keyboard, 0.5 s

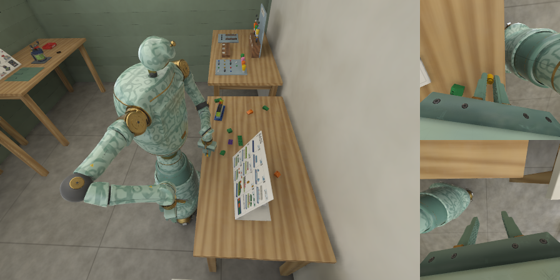R -196 909 355, 0 100 -1, 17 -1 -99, 50. L -47 1034 799, -1 100 -2, -93 0 36, 14. Base. Camera 1087, -2 74 67, 100 3 0

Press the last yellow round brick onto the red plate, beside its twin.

L> d52 r57 w99 i1 q33 x14
